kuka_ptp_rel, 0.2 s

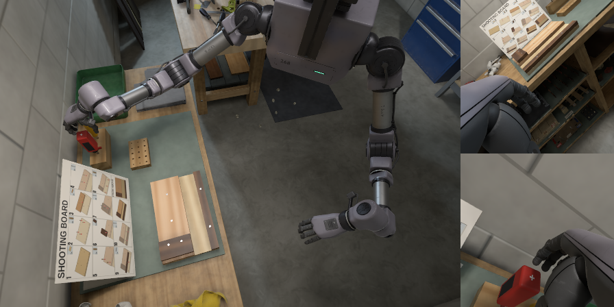R joints 31 42 68 6 -77 48, 528 -700 271, 1 -6 -100, 44 -90 5, 67, tips 15 6 124, 24 87 125, 5 88 125, -15 90 122, -37 88 109. L joints 15 27 85 -121 84 117, 488 249 161, 0 0 -100, -47 88 0, 88, tips 15 5 124, 25 -98 126, 5 -98 125, -15 -99 122, -38 -94 107. Torso joints 779. Base. Camera 831 33 1109, -46 -18 -87, -40 92 2

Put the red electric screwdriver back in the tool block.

R: PTP_REL {A1 -8.44, A2 2.61, A3 12.71, A4 3.05, A5 -5.79, A6 6.08}
R: GRIP(67.1)
R: SET_ring({ring_x 0.1, ring_y -1.5, ring_z -0.2})
L: GRIP(88.2)
